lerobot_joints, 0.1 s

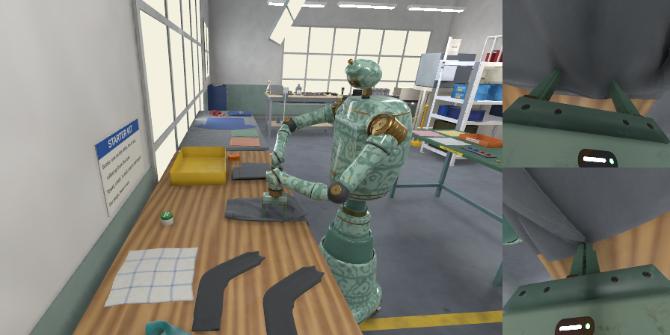R joints 74 30 -106 94 89 -77 5, 420 -135 830, 1 1 -100, 100 -4 1, 3. L joints 40 13 -50 77 72 -113 -18, 465 105 816, 0 0 -100, -99 15 0, 90. Torso joints 396. Base. Camera 684 1250 1518, -8 -93 -36, -100 8 2
{"right_j1.pos": 73.5, "right_j2.pos": 29.8, "right_j3.pos": -106.4, "right_j4.pos": 93.8, "right_j5.pos": 89.4, "right_j6.pos": -76.7, "right_j7.pos": 5.2, "right_grip.pos": 3, "left_j1.pos": 39.9, "left_j2.pos": 13.3, "left_j3.pos": -50.4, "left_j4.pos": 77.4, "left_j5.pos": 71.7, "left_j6.pos": -113.0, "left_j7.pos": -18.2, "left_grip.pos": 82, "t1.pos": 396.0, "forward.pos": 0.0, "left.pos": 0.0, "turn_left.pos": 0.0}

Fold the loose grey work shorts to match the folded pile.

{"right_j1.pos": 73.6, "right_j2.pos": 29.8, "right_j3.pos": -106.4, "right_j4.pos": 93.7, "right_j5.pos": 89.5, "right_j6.pos": -76.7, "right_j7.pos": 5.2, "right_grip.pos": 0, "left_j1.pos": 39.8, "left_j2.pos": 13.2, "left_j3.pos": -50.5, "left_j4.pos": 77.0, "left_j5.pos": 71.2, "left_j6.pos": -112.4, "left_j7.pos": -18.6, "left_grip.pos": 82, "t1.pos": 395.8, "forward.pos": 0.0, "left.pos": 0.0, "turn_left.pos": 0.0}
